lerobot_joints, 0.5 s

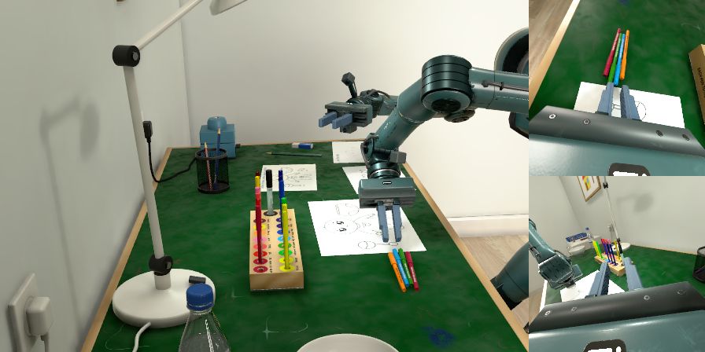R joints 30 54 -32 104 -48 29 -68, 539 -164 178, 54 84 0, 84 -54 -1, 26. L joints 103 3 -131 88 96 -100 -12, 436 164 29, -2 76 -65, 100 2 -1, 14. Torso joints 266. Base. Camera 624 1404 594, 5 -94 -33, -100 -3 -4
{"right_j1.pos": 30.5, "right_j2.pos": 54.0, "right_j3.pos": -32.2, "right_j4.pos": 103.7, "right_j5.pos": -48.1, "right_j6.pos": 28.7, "right_j7.pos": -68.1, "right_grip.pos": 24, "left_j1.pos": 102.6, "left_j2.pos": 3.2, "left_j3.pos": -130.7, "left_j4.pos": 88.2, "left_j5.pos": 96.4, "left_j6.pos": -100.1, "left_j7.pos": -12.0, "left_grip.pos": 13, "t1.pos": 265.7, "forward.pos": 0.0, "left.pos": 0.0, "turn_left.pos": 0.0}

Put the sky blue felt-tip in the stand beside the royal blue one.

{"right_j1.pos": 30.5, "right_j2.pos": 54.0, "right_j3.pos": -32.2, "right_j4.pos": 103.7, "right_j5.pos": -48.1, "right_j6.pos": 28.7, "right_j7.pos": -68.2, "right_grip.pos": 24, "left_j1.pos": 102.6, "left_j2.pos": 7.4, "left_j3.pos": -132.6, "left_j4.pos": 91.4, "left_j5.pos": 93.6, "left_j6.pos": -98.1, "left_j7.pos": -12.0, "left_grip.pos": 13, "t1.pos": 265.8, "forward.pos": 0.0, "left.pos": 0.0, "turn_left.pos": 0.0}
